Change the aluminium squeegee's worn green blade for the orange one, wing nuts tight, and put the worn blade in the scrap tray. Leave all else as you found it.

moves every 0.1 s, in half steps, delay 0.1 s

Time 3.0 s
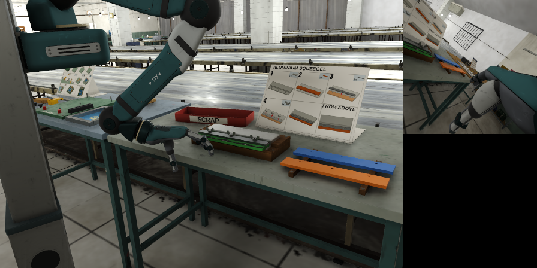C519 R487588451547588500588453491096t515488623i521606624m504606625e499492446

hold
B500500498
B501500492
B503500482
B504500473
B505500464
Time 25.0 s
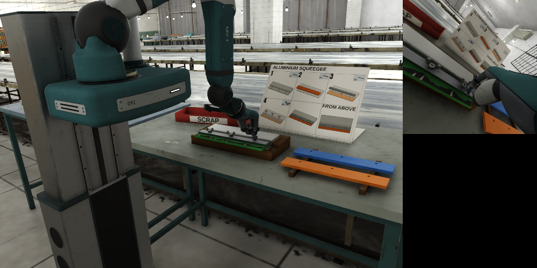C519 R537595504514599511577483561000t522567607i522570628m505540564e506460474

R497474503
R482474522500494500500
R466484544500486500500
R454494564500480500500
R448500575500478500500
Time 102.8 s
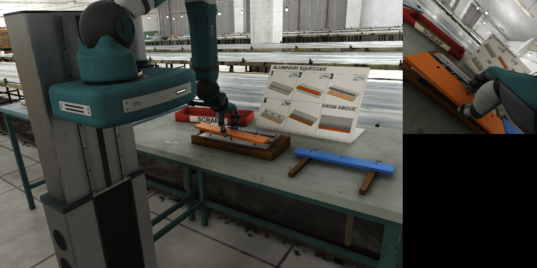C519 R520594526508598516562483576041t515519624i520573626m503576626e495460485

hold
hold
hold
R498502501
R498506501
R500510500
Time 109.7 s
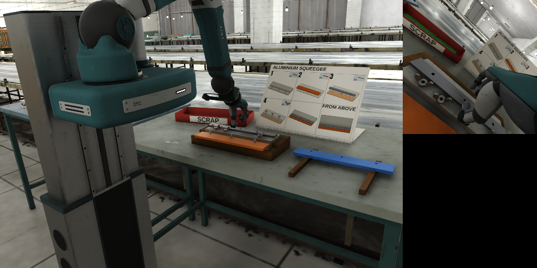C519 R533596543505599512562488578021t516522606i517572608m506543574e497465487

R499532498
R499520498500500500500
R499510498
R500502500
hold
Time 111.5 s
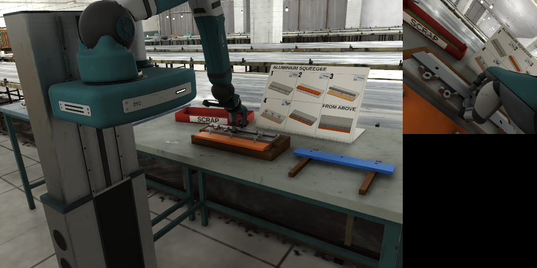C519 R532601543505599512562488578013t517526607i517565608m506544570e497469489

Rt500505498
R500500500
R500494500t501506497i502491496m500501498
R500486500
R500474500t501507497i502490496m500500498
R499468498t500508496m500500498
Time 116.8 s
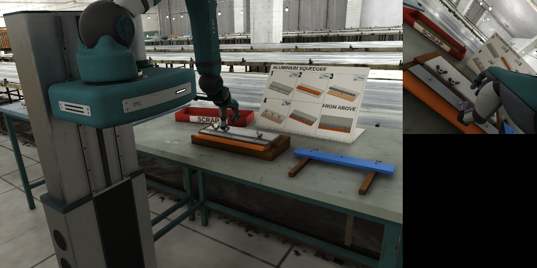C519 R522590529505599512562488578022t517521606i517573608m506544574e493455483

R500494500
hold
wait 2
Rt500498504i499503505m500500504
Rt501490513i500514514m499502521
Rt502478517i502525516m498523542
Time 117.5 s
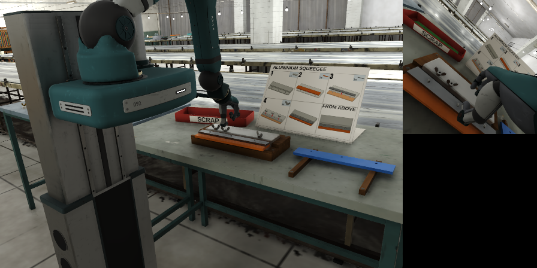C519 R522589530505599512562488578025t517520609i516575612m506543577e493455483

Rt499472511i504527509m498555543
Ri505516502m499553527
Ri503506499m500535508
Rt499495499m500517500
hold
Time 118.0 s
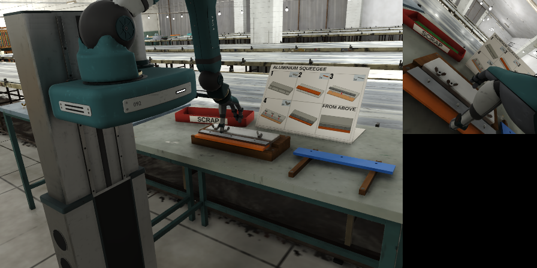C519 R522589530505599512562488578096t516490623i521605624m504600626e493455483

Ri500501500
R497500503500498500500t499512502i500490502m500493500
R487500513500494497500t500518501i500484501m500488500
R481498524500492497500t500516501m500488500
R477498529500492497500t500511500i500491499m500488500
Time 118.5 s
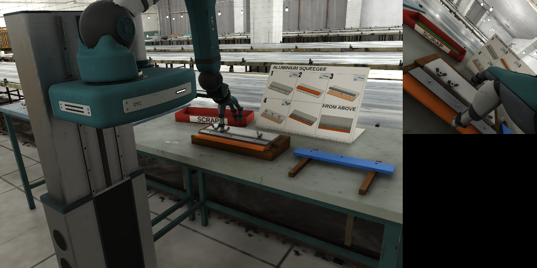C519 R521589531506599512560487579077t515502624i521592626m504597625e492455484

R476498530502490499500t500514500i500488500m500488500
R475500529502490499500t500514500i500487500m500488500
R475500529502490499500t500512500i500488500m500488500
R476498528502492499500t500509500i500488500m500488500
R476498530503492497500t500509500i500489500m500488500
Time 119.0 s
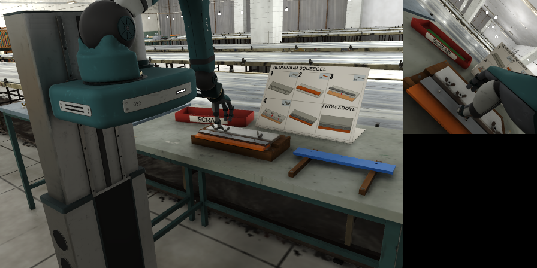C519 R515589539506599513553486584041t515520625i521575625m504578625e488456487

R475500529503490497500t500502500i500495500m500495500
R475500529500490497500t500503500i500497500m500495500
R475500529500492497500t500503499i500497499m500498499
R476504528502492499500t501513497i500491498m500495499
R481508521502494499500t500505499i500497500m500498500
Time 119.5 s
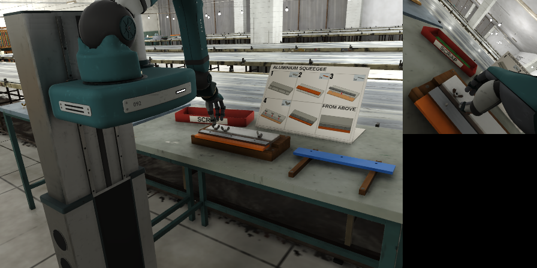C519 R509589547507599515545483588024t515528624i521565625m504568625e484457490

R487510516502496499500t501511497i500494498m500496499
Rt499494501i500505501m500500501
R497502503
Rt499492502
hold
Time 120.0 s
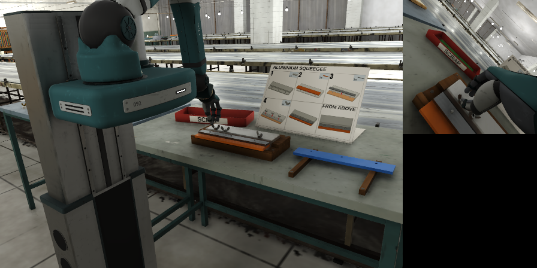C519 R507590550508598516543483589021t515529624i521565625m504566626e483459492

R500502500
R505508506
R510516512
R509524511
R505528506
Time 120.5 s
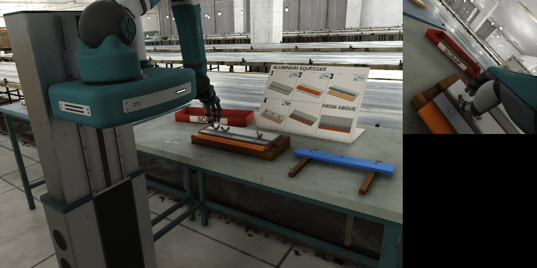C519 R508593551508598516543483588024t515527624i521566625m504566626e484462493

R503524503
R500516500
R499508498
hold
hold
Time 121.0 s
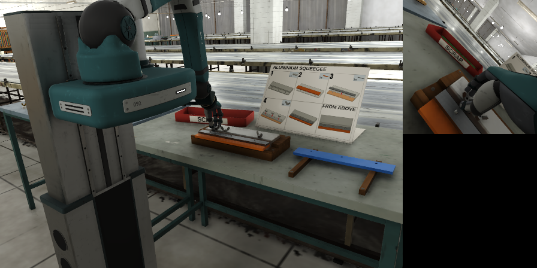C519 R509597552508598516543483588023t515528624i521566625m504566626e485466495

R500500500
Rt500504500i500496500m500494499
hold
Rt500504500i500496500m500494500
Rt500504500i500496500m500495500
Ri500496500m500495500
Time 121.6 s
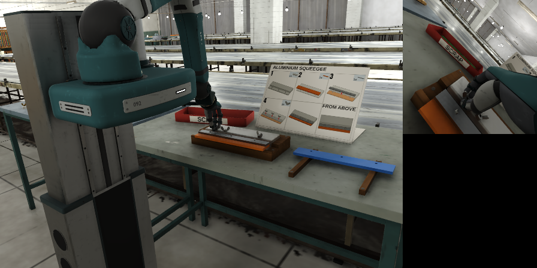C519 R509598552508598516543483588012t515533624i521561625m504559625e485466495

Rt500504500i500495500m500495500
Rt500499500i500495500m500500499
Ri500495500m500501499
Ri500495500
Rt500505499i500499499m500498500
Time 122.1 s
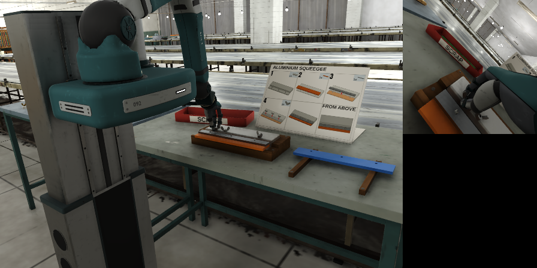C519 R509598552508598516543483588009t515532624i521554626m504558625e485466495

Rt501508498i500498498m500497499
Rt500506499i500499499
R500498500t500505499i500498499m500497499
R500490500t500506499i500497499
R499482498t500506498
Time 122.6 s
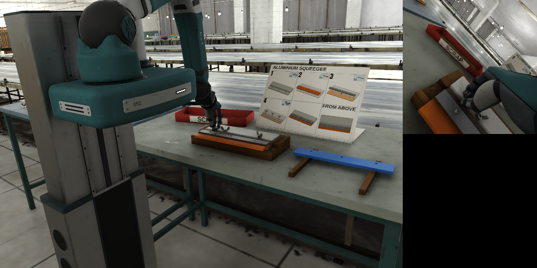C519 R509597552508598516543482588006t515534624i521554625m504557625e485465494

R497472497t500507498m501496499
R492468491i499497499
R480478475500498500500
R469494463
R472510466500498500500
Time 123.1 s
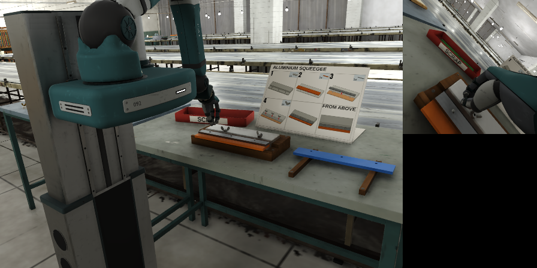C519 R505591547508598516542482589006t515535624i521554625m504557626e483459492

R481516477
R491518489
R495514497
Rm500495497
hold
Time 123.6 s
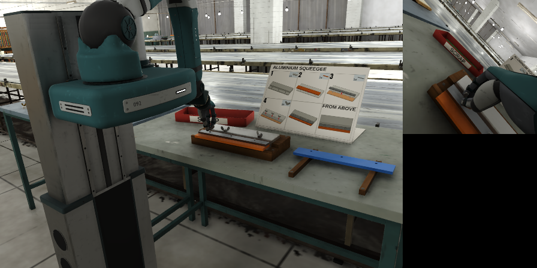C519 R502595544507598516542482589006t515535624i521554625m504557626e482462494

hold
R501502502
R501504502
R501506502
R500506500
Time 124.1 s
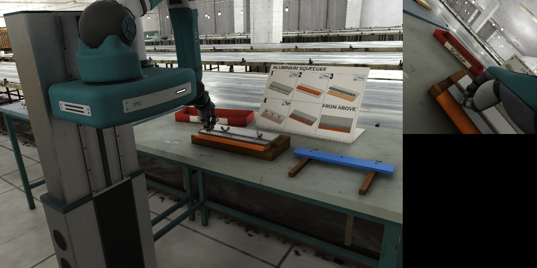C519 R502596545507598516542482589005t515535624i521554625m504557625e483462494

R500506500
R500506500
hold
Rt499508498
R502500499500500500500
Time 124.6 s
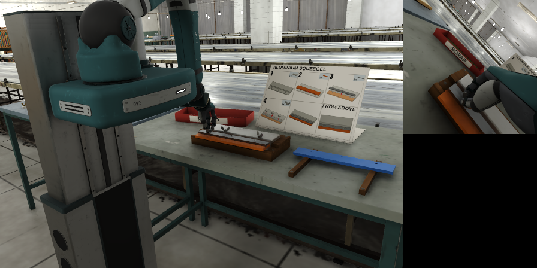C519 R502597545507598516542483589007t516534624i521555625m504557625e483463494

Rt499509497i500496499m500495498
Rt499507498i500497499m500496499
Rt500502499i500499499m500499499
R500498500t500499500i500501500m500501500
Rt500497500i500503500m500503500
Rt500495500i500505500m500505500
Rt499492500i500511500m500508500
Rt499495500m500506500
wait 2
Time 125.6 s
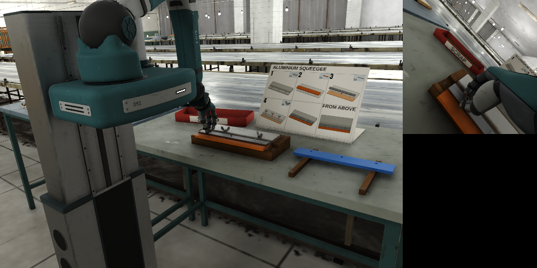C519 R502597545507598516542482589023t515527624i521565625m504566625e483463494

Rt500501500
hold
R500490500
R502480499
R513470497500502500500
R529466494500506500500
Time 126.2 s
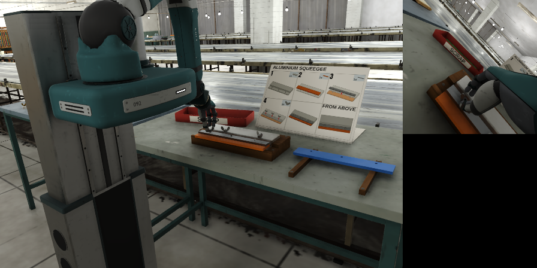C519 R503593545508598516542482589023t515528624i521566625m504566625e483460493

R549478490500510500500
R561492489500512500500
R555502488500512500500
R539502491500508500500
R522500495
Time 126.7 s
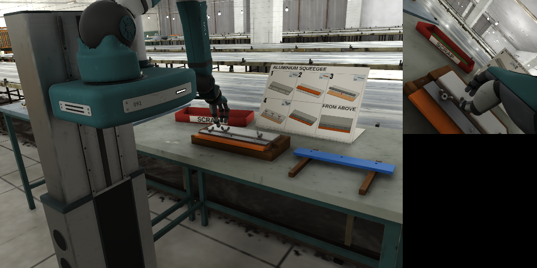C519 R515591542509598515550482585023t515528624i521566625m504566625e488458489

hold
hold
hold
R504508505
R508518509
R508526509
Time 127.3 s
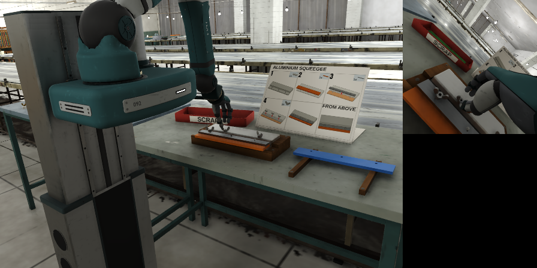C519 R517592543509598515551483584023t515528624i521566625m504566625e489460489

R504526505500500500500
R501522502
R500516500
hold
hold
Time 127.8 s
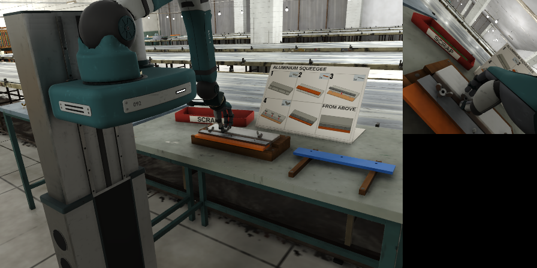C519 R518597544509598515551483584023t515529624i521566625m504566625e491465491

R499502498t500499500
Rt500498500
Rt500503500i500497500m500495500
hold
Ri500497500m500495500
Rt500503500i500497500m500495500
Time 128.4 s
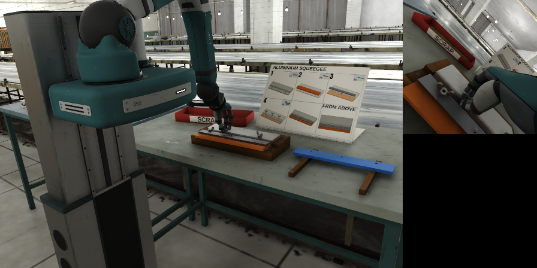C519 R518598544509598515551483584017t515531624i521564625m504562625e491465491

Rt500503500i500497500m500495500
Rt500503500i500496500m500495500
Rt500503500m500495500
Rt500498500i500496500m500500499
Ri500496500m500501499
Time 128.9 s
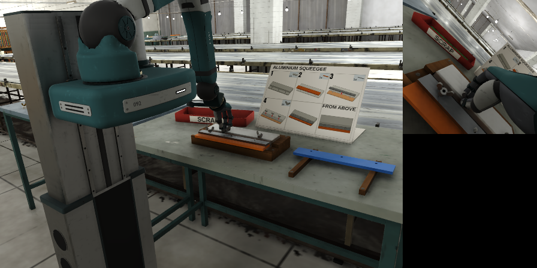C519 R518598544509598515551483584009t516534624i521559625m504556626e491465491

Ri500496500
Ri500496500
Rt500501500i500501500
Rt500505499i500498499m500499500
Rt500506499
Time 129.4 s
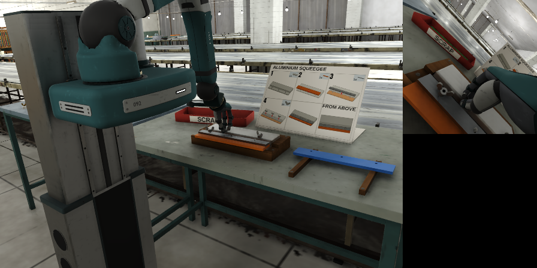C519 R518598544509598515551483584010t515531624i521556625m504558625e491465491

R500498500
R500492500m500498499
R500484500i500497499
R500472497t500504499
R501466492500502500500t500505499i499496499
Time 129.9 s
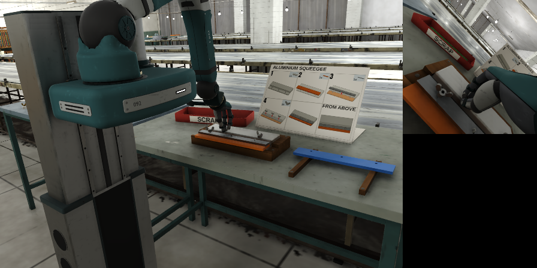C519 R518595544509598515551483584008t515534624i521556625m504557625e490462490

R507476474500504500500t501507498m501497499
R513490456500508500500
R515498446500510500500i500495498
R516502445500510500500m500497499
R513510456500508500500
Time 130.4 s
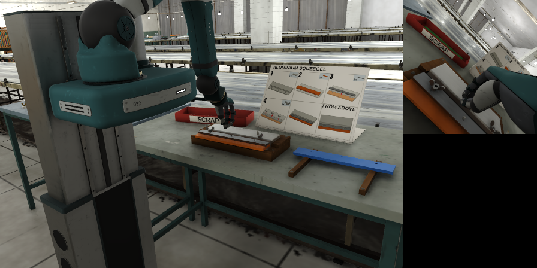C519 R520591534510598515555482581007t516534624i521555625m505557625e493458486

R508518470
R504518483
R502514493
R502506499500500500500
hold
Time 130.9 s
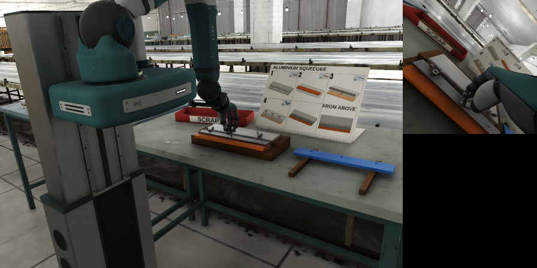C519 R522595529510598514558482580007t516534624i521555625m504556625e495461486

hold
R501502502
R501504502
R501506502
R501506502
R500506500
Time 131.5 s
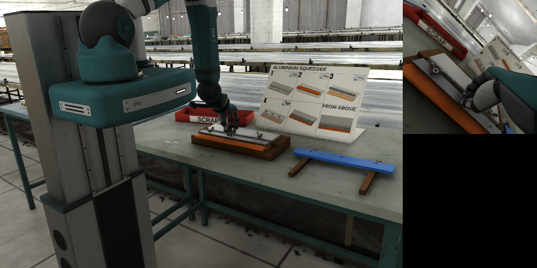C519 R522596529510598514558483580007t516534624i521555625m504556625e495462486

R499504498
hold
hold
hold
hold
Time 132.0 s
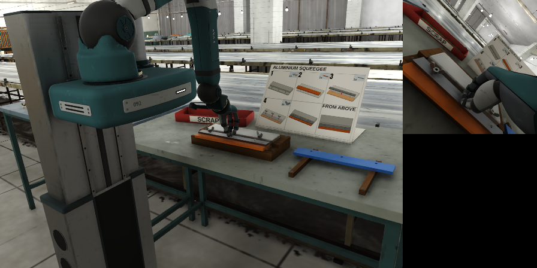C519 R522597529511598514558482580007t516534624i521555625m504556625e495463486

hold
hold
R499500498
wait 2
Rt500503499i500498499m500498499
Rt500499500i500499500m500499500
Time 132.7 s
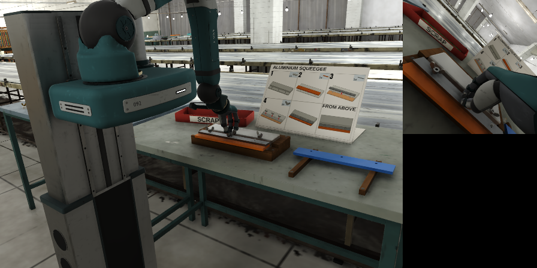C519 R522597529510598514558482580007t516534624i521555625m504557625e495463486

Rt500498500i500502500m500502500
Rt500496500i500504500m500504500
Rt500493500i500509500m500509500
Rt500496500i500509500m500509500
Ri500506500m500505500
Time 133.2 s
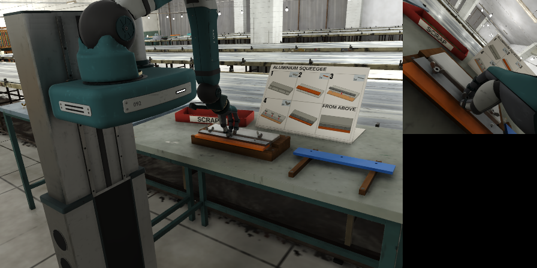C519 R522597529510598514558482580016t515530624i521560625m504562625e495463486

Rm500501500
hold
hold
R500494500
R500486500
R507476496500502500500
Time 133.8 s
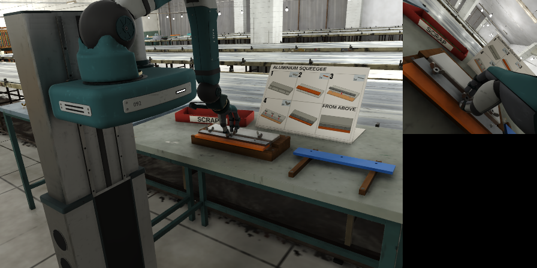C519 R522596529510598514558483580023t515528624i521566625m504566625e495461486

R521466491500506500500
R541470481500510500500
R568484472500516500500
R584498466500518500500
R581502466500518500500
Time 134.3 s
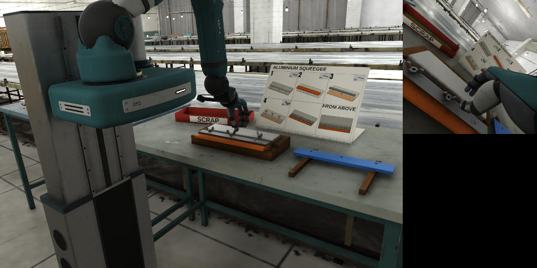C519 R535590524512598513566483573023t515528624i521566625m504566625e500457479

R567500471500514500500
R548500476500510500500
R528500484500506500500
R513500494
hold
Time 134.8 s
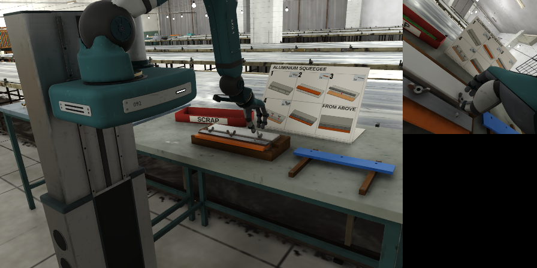C519 R545590519512598512572483567023t515528624i521566625m504566625e505458475

hold
R500500497
R500500497500500500500
R500500500
R505508506
R509516511
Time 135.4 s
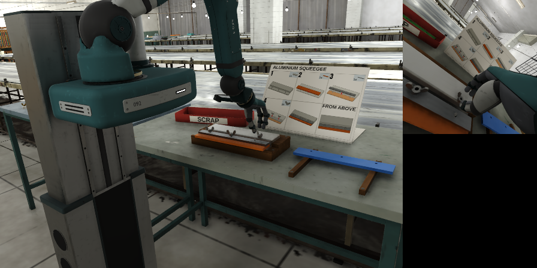C519 R546591519513598512572483567023t515528624i521566625m504566625e505459476

R509524508
R505528506
R501524502
R500516500
hold
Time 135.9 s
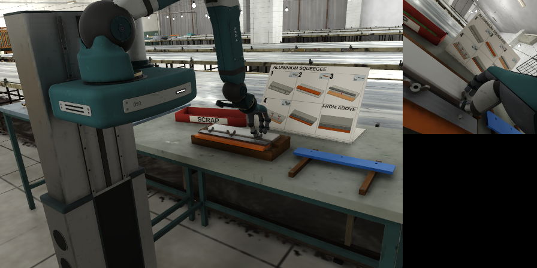C519 R547597521512599512572483567023t515528624i521566625m504566625e507465477

R500502500
hold
hold
Rt500504500i500496500m500495500
hold
Rt500504500i500496500m500494500
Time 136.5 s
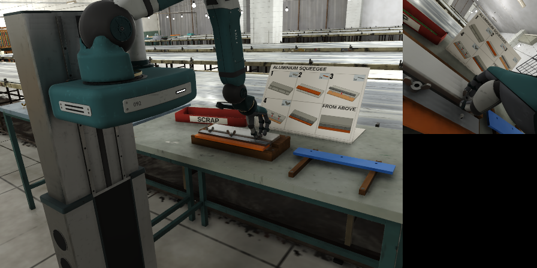C519 R547597521513598512572483567017t515531624i521563625m504563626e507465478

Rt500503500i500496500m500494500
Rt500503500i500496500m500494499
Rt500503500i500495500m500494499
Rt499503500i500495500m500495500
Rt499500500i500499500m501500500
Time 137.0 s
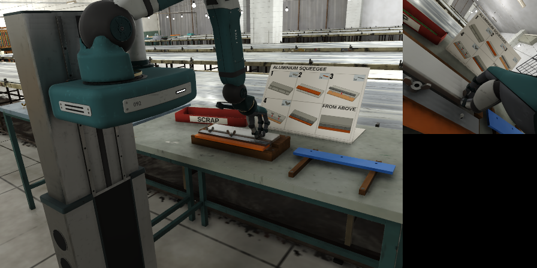C519 R547597521513598512572483567009t515533624i522558626m504555626e507465478

Rt500504499i499498499m500500499
Rt501509497i499496498m500499498
Rt501511497i499495498m500497499
Rt501508498
R500496500t501506498
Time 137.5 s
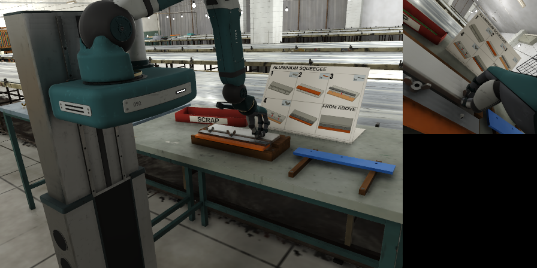C519 R547597521513598512572483567007t515535624i521558625m504556625e507465478

R499488498
R499478498
R497468497i500496499
R490470485
R476484468
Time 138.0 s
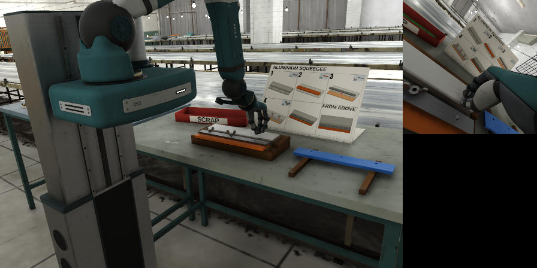C519 R546592519513598512572483567007t516535624i521558625m504556625e505460476

R471502462500502500500
R476514468
R486518480
R494516492
R497510497
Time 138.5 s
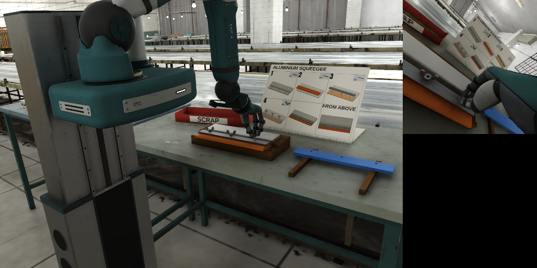C519 R541594513513598512573483566007t516535624i521558625m504556625e506460475

R500504500
hold
R500500500
hold
R500502500
R500506500
R500508500
